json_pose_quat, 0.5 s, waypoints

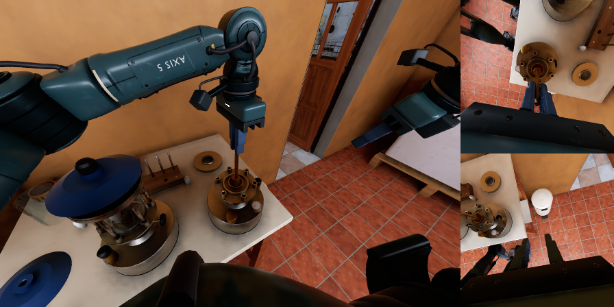R 318 -378 291, 42 12 -90, 26 -97 -1, 31. L 391 -103 267, 0 0 -100, 96 28 0, 10. Base. Camera 112 -20 488, 75 -18 -64, -23 -97 0
{"right": {"position": [0.318, -0.378, 0.291], "rotation": [0.033, -0.967, -0.125, -0.219], "gripper": 0.031}, "left": {"position": [0.391, -0.103, 0.267], "rotation": [0.000, -0.600, -0.800, 0.002], "gripper": 0.010}, "base": [0.000, 0.000, 0.000]}

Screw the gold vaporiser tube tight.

{"right": {"position": [0.318, -0.378, 0.292], "rotation": [0.032, -0.967, -0.130, -0.217]}, "left": {"position": [0.390, -0.103, 0.266], "rotation": [0.002, -0.516, -0.857, 0.005], "gripper": 0.023}}
